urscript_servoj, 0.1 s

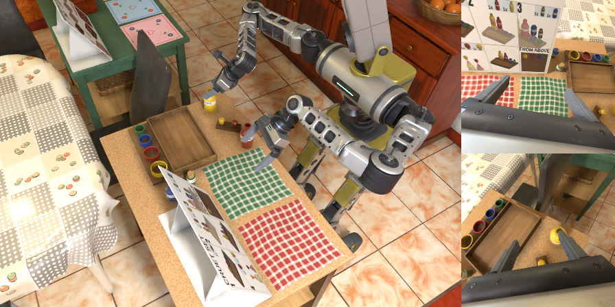R joints 77 83 -79 137 48 -100 102, 376 -400 174, 40 -51 -76, -79 -62 0, 78. L joints 105 23 -91 114 -115 80 -100, 467 -3 255, 62 -17 -77, -26 -97 0, 110. Torso joints 372. Base. Camera 933 584 1181, -34 -52 -78, -84 55 0
servoj([1.3453, 1.4433, -1.3857, 2.3852, 0.8416, -1.7405, 1.7871]) # right
rq_move(74) # right
servoj([1.8321, 0.3993, -1.5949, 1.9869, -2.0012, 1.3895, -1.7498]) # left
rq_move(0) # left
set_torso([0.372])
set_base([0.000, 0.000, 0.0000])

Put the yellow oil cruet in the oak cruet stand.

servoj([1.2827, 1.3957, -1.4099, 2.3306, 0.8344, -1.8630, 2.0348]) # right
set_base([0.000, 0.000, 0.0001])
